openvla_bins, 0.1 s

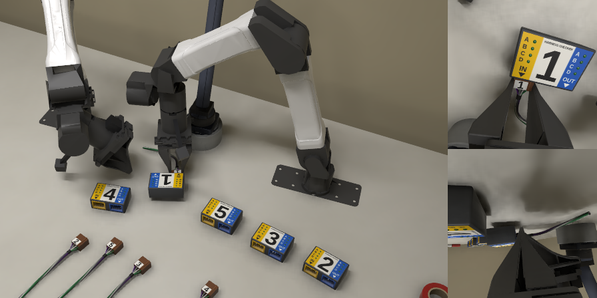R -215 47 1222, 71 47 53, -16 -63 76, 0. L -106 50 1232, 0 80 60, -100 4 -5, 22. Camera 1775, 4 -72 -69

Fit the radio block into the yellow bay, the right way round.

135 130 127 133 137 134 36 131 129 130 130 130 132 41
